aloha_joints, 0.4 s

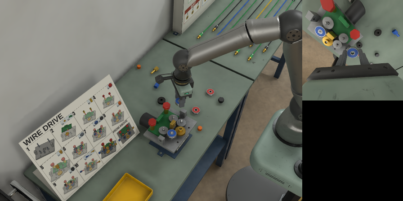R joints -17 19 12 106 -5 56 -21, 464 215 169, 1 0 -100, 79 -62 1, 36. Torso joints 482. Base. Camera 43 991 1249, 37 -51 -78, -82 -58 -1
[-0.305, 0.323, 0.201, 1.845, -0.082, 0.978, -0.362, 0.33, 0.482, 0.000, 0.000, 0.000]

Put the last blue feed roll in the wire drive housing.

[-0.383, 0.322, 0.258, 1.899, -0.099, 0.937, -0.350, 0.24, 0.482, 0.000, 0.000, 0.000]
